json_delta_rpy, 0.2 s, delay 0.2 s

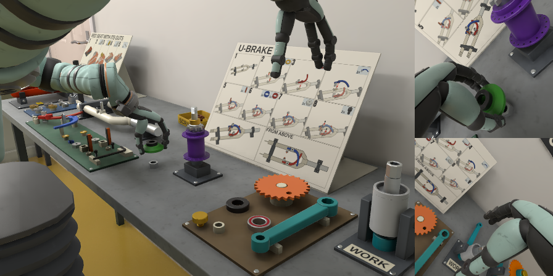R 451 -350 1112, 0 0 -100, 100 0 0, 81, tips 13 -10 103, 18 89 104, 3 90 105. L 436 87 874, 0 0 -100, -100 -3 0, 47, tips 13 -10 105, 20 -69 106, 5 -70 105. Base. Camera 8 -720 1203, 56 76 -33, 80 -60 -4

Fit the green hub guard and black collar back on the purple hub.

{"left": {"position": {"x": 3.7, "y": -6.8, "z": 34.1}, "grip": 0.40}}
